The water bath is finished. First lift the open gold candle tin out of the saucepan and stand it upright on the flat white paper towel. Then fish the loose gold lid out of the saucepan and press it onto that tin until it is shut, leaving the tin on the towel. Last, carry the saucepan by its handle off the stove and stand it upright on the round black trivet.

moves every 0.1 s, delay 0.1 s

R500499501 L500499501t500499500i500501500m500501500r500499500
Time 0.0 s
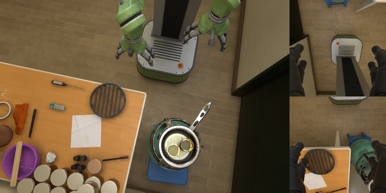C576 R492695343500600500598500479126t518426647i518574647m482574647r482426647e493648419 L559674348500600500402500522126t518574647i518426647m482426647r482574647e589637414

R498498496498500502500t500506500i500494500m500494500r500506500 L501496498498499500500t500494500i500506500m500506500r500494500
R494497488495501504500t500512500i500489500m500489500r500511500e500500498 L502491493495499500500t500488500i500512500m500512500r500488500e499505498
R490494478490501506500t500511500i500489500m500489500r500511500e500498498 L504483486491498501500t500489500i500511500m500511500r500489500e498507496
R486490468485502508500t500509499i500490499m500490499r500510499 L506475480488496501500t500491500i500511500m500511500r500489500
R485482456479503510500t500506500i500489500m500489500r500511500 L508468473484495501500t500494500i500511500m500511500r500489500
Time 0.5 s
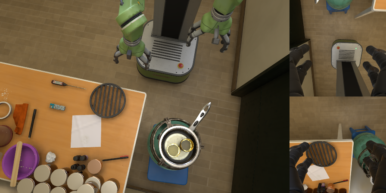C576 R488694336493599491597504477108t518438647i518562647m482562647r482438647e493648418 L560669344499600491402501520107t518562647i518439647m482439647r482562647e589638413

R484474446474503511500t500505500i500489500m500489500r500511500 L509463468482494502500t500495500i500511500m500511500r500489500
R486464437469503511500t500505500i500488500m500488500r500512500 L510459464480493502500t500495500i500511500m500511500r500489500
R489453431465503510500t500507500i500489500m500489500r500511500 L510458462480493501500t500493500i500511500m500511500r500489500
R496442432462502508500t500508500i500489500m500489500r500511500 L510459461482493501500t500492500i500511500m500511500r500489500
R502434436460500506500t500508500i500488500m500488500r500512500 L510460462483494501500t500492500i500511500m500511500r500489500
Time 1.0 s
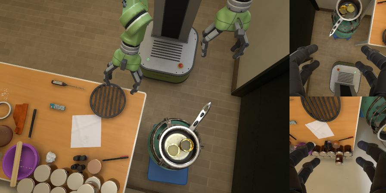C576 R480676303474580445594509468080t518448647i518545647m482545647r482455647e494651411 L564649324499591459400502508080t518551647i518455647m482455647r482545647e586640407

R509427443460498503500t500509500i500488500m500488500r500512500 L510464466485494501500t500491500i500512500m500512500r500488500
R514423451461495502500t500509500i500488500m500488500r500512500 L508470471487495501500t500491500i500512500m500512500r500488500
R520419460461493501500t500509500i500488500m500488500r500512500 L506478478490496501500t500492500i500512500m500512500r500488500
R526417468461491500500t500511500i500487500m500487500r500513500 L504484485493497501500t500489500i500513500m500513500r500487500
R532415478462489500500t500512500i500489500m500489500r500511500 L502490492t500488500i500512500m500512500r500488500
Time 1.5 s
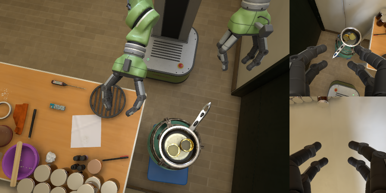C576 R487636275476526406596493473048t518463647i518527647m482527647r482473647e496653404 L568633307501580440400500498049t518538647i518473647m482473647r482527647e583640394

R538415487463486500500t500512500i500494500m500494500r500506500 Lt500487500i500506500m500506500r500494500
R543417497465483499500t500512500i500497500m500497500r500503500 Lt500487500i500504500m500504500r500496500
R547420505466481499500t500506499i500489497m500489497r500511497 Lt500494498i500511497m500511497r500489497
R540437510472483501500t500521491i500468484m500468484r500532484 Lt500479491i500533484m500533484r500467484
R526461510482489503500t500502499i500499499m500499499r500501499 Lt500497499i500502499m500502499r500498499
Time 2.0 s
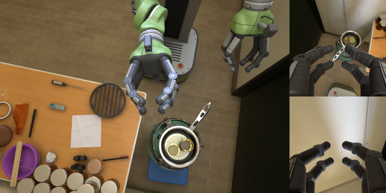C576 R509592270503466406599486508017t518480646i518513645m482513645r482487645e498652397 L569631306502579439400500497016t518520646i518488645m482488645r482512645e583640393

R516478509489494503500t500498502i500512504m500511504r500489504 Lt500487496i500512494m500512494r500488494
R514483509491495504500 Lt500505504i500484506m500489504r500511504
R514484509492494504500
R514484509492494505500
R516483510492494505500
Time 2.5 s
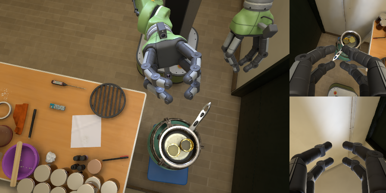C576 R518581274515450415598494520020t518482646i518518646m482517647r482483647e498641399 L569631306501579439400500497014t518516646i518486646m482486646r482514646e583640393

R520481510490496509500m500501500r500499500
R532480514484499521500
R542481517479502533500
R547488518478505539500
R546497516479506541500
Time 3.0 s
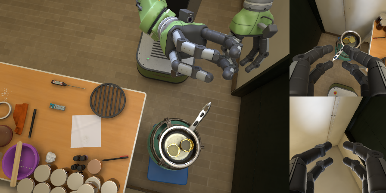C576 R534571281537440430592535519020t518482646i518518647m482518647r482482647e499631399 L569631306502579439400500497018t518517647i518483646m482483647r482517647e583640393

R546506514479506541500
R544513510480506542500
R540522505481506542500
R535528500482506542500
R529534496482507543500
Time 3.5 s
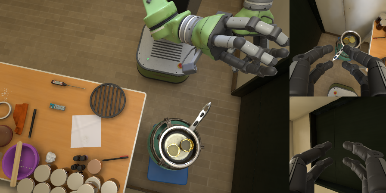C576 R558579285570459442542590488020t518482646i518518647m482518647r482482647e500626396 L569631306502579439400500497018t518517647i518483646m482483647r482517647e583640393

R522537492483507543500
R515541489485506543500
R507543488487506544500
R499546486489505545500
R492548486491504545500
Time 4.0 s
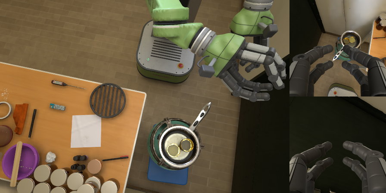C576 R567602280579504439466586461020t518482646i518518647m482518647r482482647e502621391 L569631306501579439400500497018t518517647i518483646m482483647r482517647e583640393

R483550486495503545500e506490488 Le500499499
R474548487499503546500
R463544488502504545500
R458537491505506542500
R457527496506507535500
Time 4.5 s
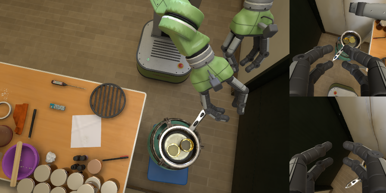C576 R554629272550557435413532462020t518482646i518518647m482518647r482482647e505614386 L569631306502579439400500497018t518517647i518483646m482483647r482517647e583640393

R463516499506506527500
R472510501505505519500
R482505502504504512500
hold
hold
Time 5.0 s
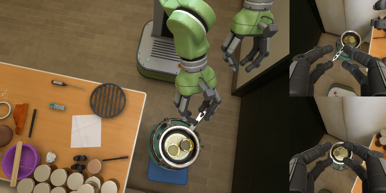C576 R538637271519577439404500471020t518482646i518518647m482518647r482482647e507609383 L569631306501579439400500497018t518517647i518483646m482483647r482517647e583640393

hold
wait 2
R499499502 L499498502
L499498503
R499499502
R499498502
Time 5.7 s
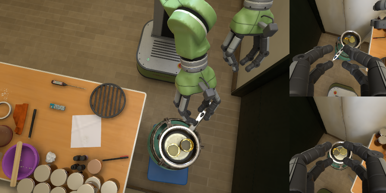C576 R538637272519577439404500471020t518482646i518518647m482518647r482482647e507608383 L569631306501579439400500497018t518517647i518483646m482483647r482517647e583639393

hold
hold
R499501501 L499501501
R500504501 L499504501
R500509502e501519497 L499509501e500510500
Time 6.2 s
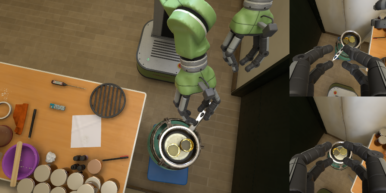C576 R538637272519577439404500471020t518482646i518518647m482518647r482482647e507608383 L568632306502579439400500497018t518517647i518483646m482483647r482517647e583640393

R500513502e501525497 L500513502e500514500
R499518502e501524498 L500517501e500518499
R499519501e500520499 L499519501e499521498
R499525501e500525499 L499524501e499526499
R499527501e500526499 L499527501e500528500
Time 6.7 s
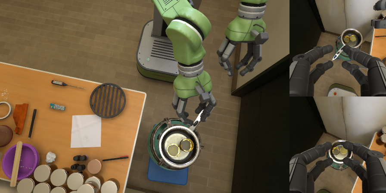C576 R538646272519577439404500471020t518482646i518518647m482518647r482482647e507619382 L568641306501579439400500497018t518517647i518483646m482483647r482517647e583647393

R500529501e500527500 L500530501e500529502
R500528502e500526500 L500528502e500528501
R500524502e500524500 L500523502e500525500
R499521501e500522499 L499521501e500522499
R499519501e500521499 L499519501e499521499
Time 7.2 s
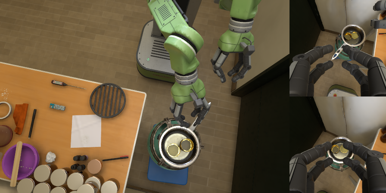C576 R538660272519577439404500471020t518482646i518518647m482518647r482482647e507633382 L569655306501579439400500497018t518517647i518483646m482483647r482517647e583662394

R499520501e500521499 L500520501e500522499
R500521501e500522499 L500521501e500523500
R500520501e500522499 L500521501e500522500
R500519502e500520499 L499520502e500521499
R499520502e500520500 L499521502e500522500
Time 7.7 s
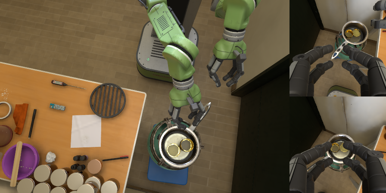C576 R538672272519577439404501471020t518482646i518518647m482518647r482482647e507644382 L569666306501579439400500497018t518517647i518483646m482483647r482517647e583673394

R499521502e500521499 L499520501e500522500
R499519501e500521499 L500519501e500521499
R500520501e500521499 L500520501e500521499
R500520501e500521499 L500520501e500521500
R500519501e500520499 L499519501e500520500
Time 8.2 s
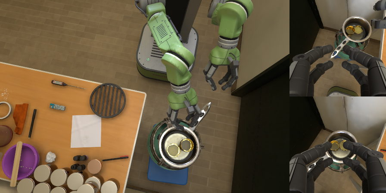C576 R538683272519577439404501471020t518482646i518518647m482518647r482482647e507655382 L569678306501579439400500497018t518517647i518483646m482483647r482517647e583684394

R499517501e500518499 L499518501e500520499
R499519501e500519499 L499519501e500521500
R499519501e500519499 L500518501e500520499
R500519501e500519499 L500519501e500520500
R500518501e500519499 L500519501e500520500
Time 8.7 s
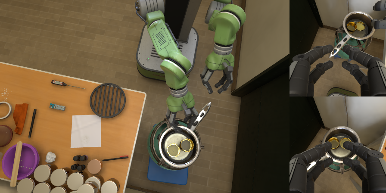C576 R538693272519577439404501471020t518482646i518518647m482518647r482482647e507665382 L568688306501579439400500497018t518517647i518483646m482483647r482517647e583694394

R500518502e500519499 L499519502e500520500
R499518502e500519499 L499518502e500520500
R499518501e500519499 L500518501e500519499
R499518501e500519499 L500518501e500519499
R500517501e500518499 L500517501e500519499
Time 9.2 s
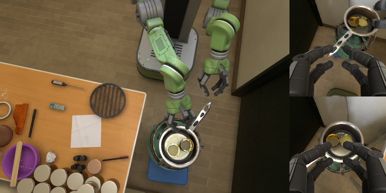C576 R538703272519577439404501471020t518482646i518518647m482518647r482482647e507676382 L569698306501579439400500497018t518517647i518483646m482483647r482517647e583705394

R500517501e500518499 L499517501e500518499
R500514501e501517499 L499514501e499516499
R499510501e500514498 L499511501e499514497
R499506501e501510498 L500506501e499510498
Re500504499 Le500504499
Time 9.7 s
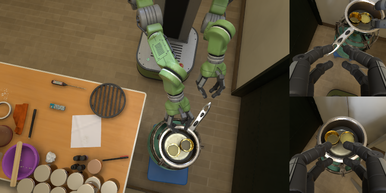C576 R538711272519577439404500471020t518482646i518518647m482518647r482482647e507685382 L568706306501579439400500497018t518517647i518483646m482483647r482517647e583713393

hold
Re501500499 Le499501500
hold
R500500501
R500501500
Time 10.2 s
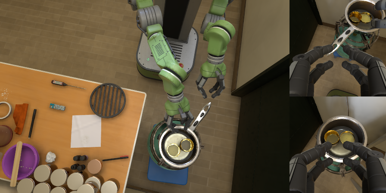C576 R538711272519577439404500471020t518482646i518518647m482518647r482482647e507686382 L569706306501579439400500497018t518517647i518483646m482483647r482517647e583714393

R502505494
R504509486
R506514477499499501500e505501480
R507519471e507501475
R508523468e507498471 Le500499502
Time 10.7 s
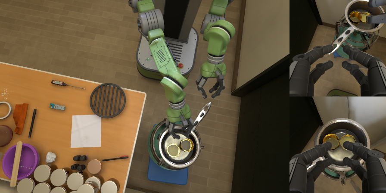C576 R540716264519577439404500471020t518482646i518518647m482518647r482482647e509685377 L569706306502579439400500497018t518517647i518483646m482483647r482517647e583715393

R508523468 L499499501
R506522475
R504521483
R503520489
R502520493
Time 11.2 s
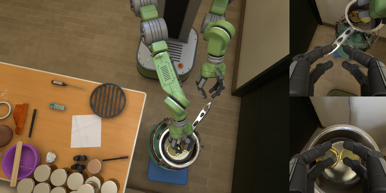C576 R543728251519577439404500471020t518482646i518518647m482518647r482482647e512683365 L568706306502579439400500497018t518517647i518483646m482483647r482517647e583714393

R501519496
R500515498
R500508499
hold
hold
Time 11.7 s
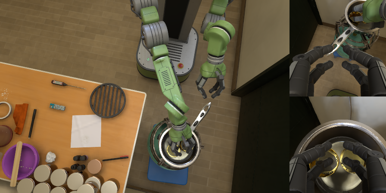C576 R544736248519577438404499471020t518482646i518518647m482518647r482482647e513684362 L568706306501579439400500497018t518517647i518483646m482483647r482517647e583714393

Rt500503500i500497500m500497500r500503500
R499499502t500505500i500495500m500495500r500505500
Ri500495500m500495500r500505500
Rt500505500i500495500m500495500r500505500
Rt500505500i500495500m500495500r500505500
Rt500505500i500495500m500495500r500505500
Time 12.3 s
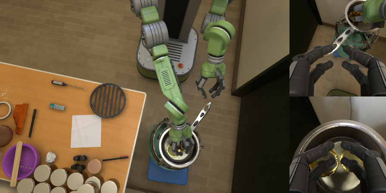C576 R544736248519577438404499471010t518487646i518513647m482513647r482487647e513684362 L568706306501579439400500497018t518517647i518483646m482483647r482517647e583714393

Rt500505500i500495500m500495500r500505500
Rt500505500i500495500m500495500r500505500
Rt500501500i500498499m500498499r500502499
Rt500508496i500486493m500486493r500514493
Rt500519488i500472482m500471482r500529482
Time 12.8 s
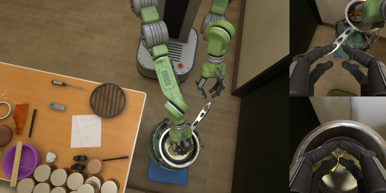C576 R544736248519577438404499471000t518494647i518508647m482508647r482492647e513684362 L568706306501579439400500497018t518517647i518483646m482483647r482517647e583714393

Rt500520487i500470480m500470480r500530480
Rt500512493i500481489m500479488r500521488
R499497501t500504497i500491495m500489494r500511494
R498489501500499500500t500498500i500500499m500498499r500502499e499499499
R497478501e498500499
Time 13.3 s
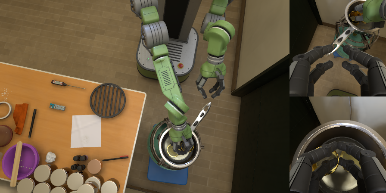C576 R544736248519577438404499471000t518494645i518505645m482506646r482494646e513684362 L568706306501579439400500497018t518517647i518483646m482483647r482517647e583714393

R495467501500500500500e497493500
R490460502500501500500i500499500e496487499
R478463505500503500500t500513493i500482490m500479488r500521488
R464474509500506500500t500524485i500467477m500465475r500535475
R453487512500508500500t500524484i500467475m500463473r500537473
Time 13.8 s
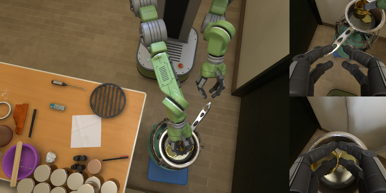C576 R539720249518576438404499472000t518494645i518505644m482506645r482494646e510681363 L569706306501579439400500497018t518517647i518483646m482483647r482517647e583714393

R447495514500509500500t500517489i500475484m500472482r500529482
R444501515501510500500t500510494i500484491m500480489r500520489
R444502515501510500500t500503498i500494497m500490495r500511495
R444502515500510500500t500496501i500504502m500499500r500501500
R444503515500510500500
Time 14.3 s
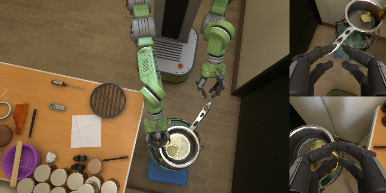C576 R512717256508577436401500487000t518493644i518504644m482506645r482494645e500688371 L568706306501579439400500497018t518517647i518483646m482483647r482517647e583714393

R445503514500510500500i500503501m500498499r500502499
R445503514501510500500t500506497i500492495m500489494r500512494 L499500500
R445503515500509500500t500519490i500474484m500473483r500528483 L495500495
R445503515500509501500t500528481i500463471m500461469r500540468 L490501490
R446503515500509501500t500520488i500473481m500469478r500532478e483508508 L485501484
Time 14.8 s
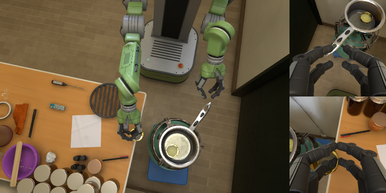C576 R483719263497576436400500505000t518494643i518504643m482506645r482494645e489693378 L568706305501579439400500497018t518517647i518483646m482483647r482517647e582714392

R446502514500509500500t500512493i500481489m500477487r500523486e482507506 L481502478e495499489
R446503514500510500500t500505497i500491495m500486493r500514492e482506505 L475503471499500500500
R446502515500510500500t500499500i500500501m500496498r500504498 L471503467
R446504515501509500500t500496501i500505502m500501500r500500499 L468504464
R446503514501509501500i500505502r500501500 L468504462499500500500
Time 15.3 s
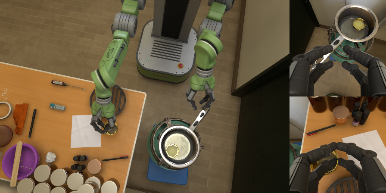C576 R454720271486576437402500521000t518493644i518505643m482506644r482493645e480697382 L556708292502579439400500497018t518517647i518483646m482483647r482517647e576711382

R447503514500509501500m500499500 L469504464
R451506514500508500500t500512494i500483491m500481490r500520490 L472503467
R462515511500506500500t500524486i500467477m500466477r500535476e490499501 L476502473e484495477
R475523507500504501500t500526483i500465472m500461470r500539469 L481502478
R487525505t500518489i500474482m500469479r500531478 L487502484
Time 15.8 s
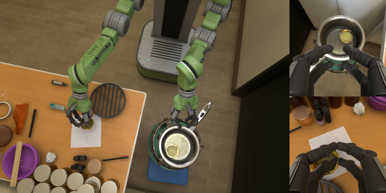C576 R427725278478577440406500535000t518494642i518504643m482506644r482494645e471696385 L540710274502579439400501497018t518517647i518483646m482483647r482517647e567706368

R494521503t500511493i500482489m500478486r500523485 L491500490
R498516502t500505497i500491495m500487493r500514492 L496500496
R500511501t500498501i500501501m500496499r500504498 L500499499499500500500
R501505501t500495502i500506503m500501501r500499500
hold
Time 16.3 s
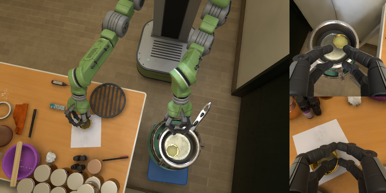C576 R423735279476577440407499536000t518493643i518505643m482506644r482493645e470700386 L536711269502579438400500497018t518517647i518483646m482483647r482517647e564705365

Rt500504498i500494497m500491495r500510495
Rt500519490i500475484m500474483r500527483
Rt500528482i500462471m500462470r500539470
Rt500522486i500470478m500467475r500534475
R502499500t500515492i500478486m500475484r500526484
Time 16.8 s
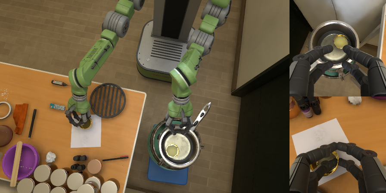C576 R423736279476577440407499536000t518495642i518504642m482505643r482494644e470701386 L536711269502579438400500497018t518517647i518483646m482483647r482517647e564705365

Rt500508496i500486493m500483491r500518491 L502499500
Rt500501499i500496498m500492496r500509496
Rt500494502i500506503m500502501r500499501 L502500501
hold
Rt500498501i500503502m500499500r500501500
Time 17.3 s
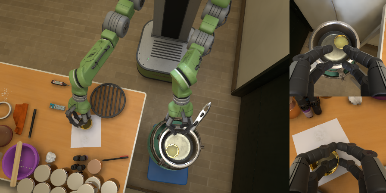C576 R424736279476577440407499536000t518492643i518506643m482507644r482493644e470701386 L536711269502579438400500497018t518517647i518483646m482483647r482517647e564705365

Rt500513494i500482490m500480489r500520489
Rt500526485i500466476m500465476r500534475
Rt500525483i500466473m500463471r500537471
Rt500517489i500475483m500471480r500529480
Rt500510494i500483490m500479488r500521488
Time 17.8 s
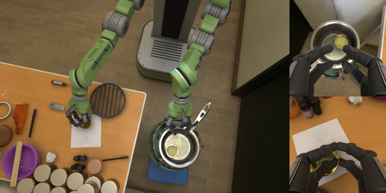C576 R424736279476577440407499536000t518495642i518504642m482505643r482494644e470701386 L536711269502579438400500497018t518517647i518483646m482483647r482517647e564705365

Rt500503498i500492496m500488494r500512494
Rt500497501i500502501m500498499r500502499
Rt500494502i500507503m500502501r500499501
Ri500506503
Rt500504499i500496499m500493497r500507497
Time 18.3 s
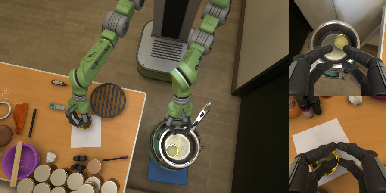C576 R424736279476577440407499536000t518491643i518507644m482507644r482492645e470701386 L536711269502579438400500497018t518517647i518483646m482483647r482517647e564705365

Rt500518491i500476486m500475485r500525485
Rt500528483i500463472m500463472r500537471
Rt500522486i500469476m500466474r500534474
Rt500515491i500477485m500474483r500526483
Rt500508496i500485492m500483491r500518490
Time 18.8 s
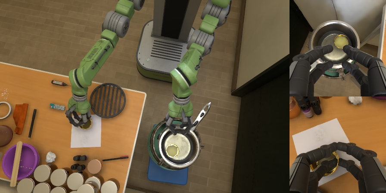C576 R424736279476577440407499536000t518495642i518504642m482505643r482494643e470701386 L536711269502579438400500497018t518517647i518483646m482483647r482517647e564705365

Rt500501499i500495498m500492496r500509496
Rt500495502i500505503m500502501r500499501
Rt500495502i500506503m500502501r500498501
Ri500505502
Rt500510495i500485492m500484492r500516491
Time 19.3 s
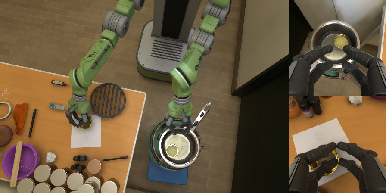C576 R424736279476577440407499536002t518490644i518508645m482508644r482492645e470701386 L536711269502579438400500497018t518517647i518483646m482483647r482517647e564705365

Rt500523487i500468478m500468479r500532478
Rt500526483i500464472m500463471r500538471
Rt500519489i500474481m500470479r500530479
Rt500512494i500482489m500478487r500522487
Rt500505497i500491495m500487493r500513493
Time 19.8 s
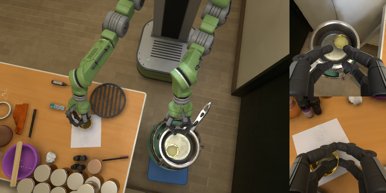C576 R424736279476577440407499536000t518495642i518504642m482505643r482494643e470701386 L536711269502579438400500497018t518517647i518483646m482483647r482517647e564705365

Rt500498501i500500501m500496499r500504499
Rt500494502i500506503m500502501r500498501
Rm500502501
Rt500503499i500496498m500494497r500507497
Rt500518491i500476485m500476485r500525485
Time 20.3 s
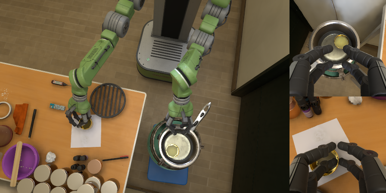C576 R424736279476577440407499536003t518489644i518509645m482508644r482492645e470701386 L536711269502579438400500497018t518517647i518483646m482483647r482517647e564705365

Rt500528483i500463472m500463472r500537472
Rt500522486i500469477m500466475r500534475
Rt500515491i500477485m500474484r500526483
Rt500508495i500486492m500483491r500518490
Rt500501499i500495498m500492497r500509496
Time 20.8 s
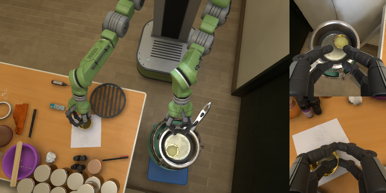C576 R424736279476577440407499536000t518495642i518504642m482505643r482494643e470701386 L536711269502579438400500497018t518517647i518483646m482483647r482517647e564705365

Rt500495502i500505503m500501501r500499501
Rt500495502i500506503m500502501r500498501
hold
Rt500510495i500486492m500484491r500517491
Rt500523487i500468479m500468479r500532479
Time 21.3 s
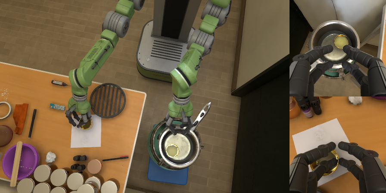C576 R424736279476577440407499536004t518489644i518509645m482508644r482492645e470701386 L536711269502579438400500497018t518517647i518483646m482483647r482517647e564705365

Rt500526483i500464472m500463471r500538471
Rt500519488i500474481m500470479r500530479
Rt500512493i500482489m500478487r500522487
Rt500505497i500491495m500487493r500513493
Rt500498501i500500501m500496499r500504499
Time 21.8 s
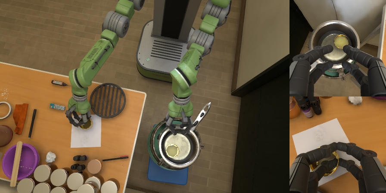C576 R424736279476577440407499536000t518494642i518504642m482506643r482494643e470701386 L536711269502579438400500497018t518517647i518483646m482483647r482517647e564705365

Rt500494502i500506503m500502501r500498501
hold
Rt500503499i500496498m500493497r500507497
Rt500518492i500476486m500476486r500525486
Rt500528483i500463472m500463472r500537472
